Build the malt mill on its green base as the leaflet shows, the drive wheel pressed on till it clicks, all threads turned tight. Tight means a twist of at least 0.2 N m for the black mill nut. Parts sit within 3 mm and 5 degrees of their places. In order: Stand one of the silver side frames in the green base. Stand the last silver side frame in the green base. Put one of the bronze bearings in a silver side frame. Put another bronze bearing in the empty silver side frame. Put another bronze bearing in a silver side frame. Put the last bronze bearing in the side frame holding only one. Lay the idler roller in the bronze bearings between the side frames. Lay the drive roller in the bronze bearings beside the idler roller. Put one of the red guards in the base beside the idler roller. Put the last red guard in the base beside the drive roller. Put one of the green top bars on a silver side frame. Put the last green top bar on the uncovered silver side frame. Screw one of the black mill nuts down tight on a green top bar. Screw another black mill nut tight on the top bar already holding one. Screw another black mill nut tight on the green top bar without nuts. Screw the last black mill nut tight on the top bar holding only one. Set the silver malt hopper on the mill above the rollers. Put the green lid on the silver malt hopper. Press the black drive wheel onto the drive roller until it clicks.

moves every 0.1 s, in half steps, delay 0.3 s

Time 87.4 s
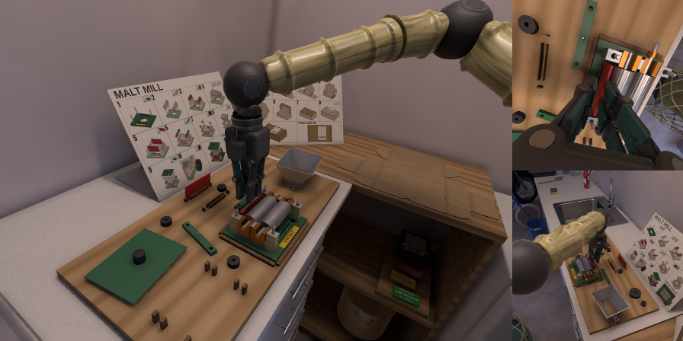C530 R503586380510599494585489449014e610497415

R417506557505500509500e448528479
R428512550507500508500e452528480
R442512541505500507500
R462514526
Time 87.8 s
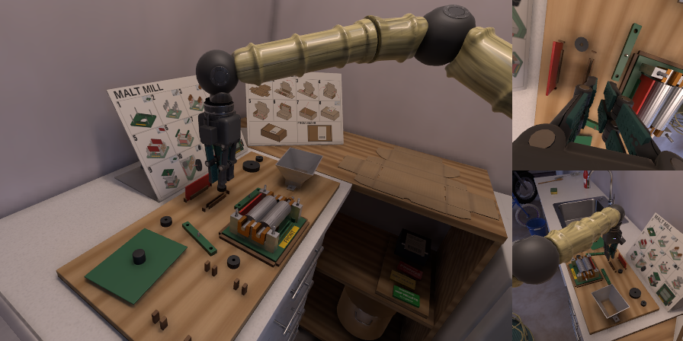C530 R487585390506600496586493449014e599502411

R478512516502500504500
R488510506
R495506503
R499502502502500501500
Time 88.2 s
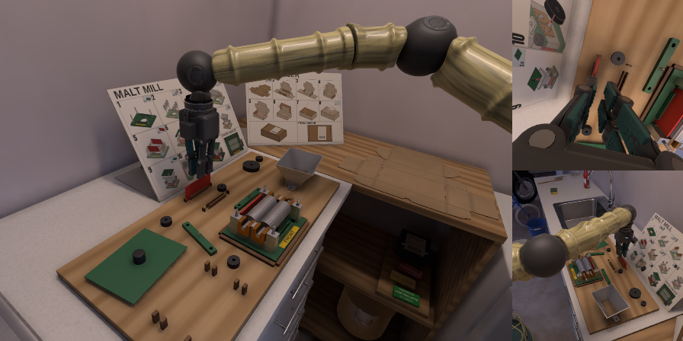C530 R473588401502600499586498449014e590507408

hold
hold
R501512498500500500516
R500526500
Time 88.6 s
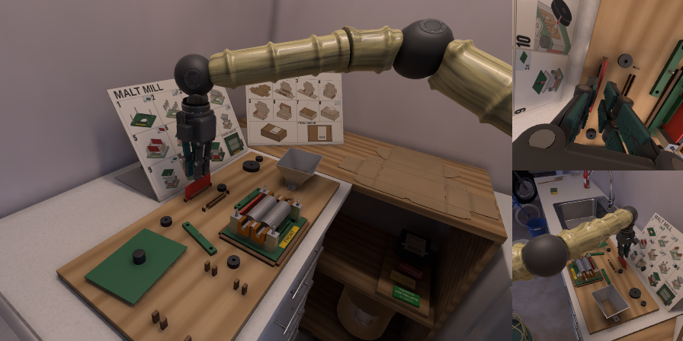C530 R471590402501600499586499449014e589508407

R500528500500502500500
R500520500
R501510498
R501504498
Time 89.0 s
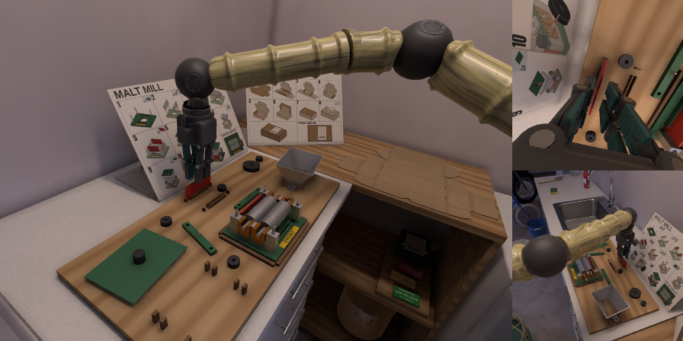C530 R471591402501600500586499449018e589509407

hold
hold
hold
R500500500500500500470
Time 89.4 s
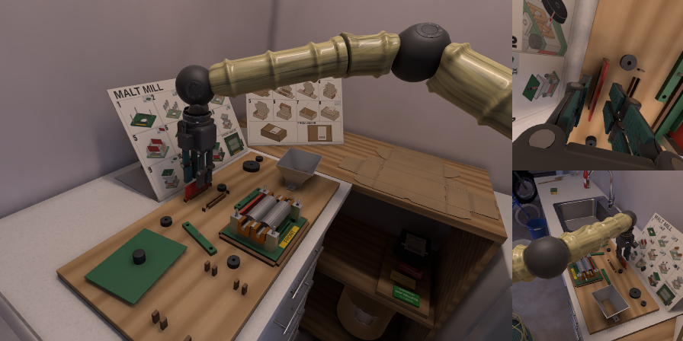C530 R471595402501600500586499448030e588510408

hold
hold
hold
R501496498
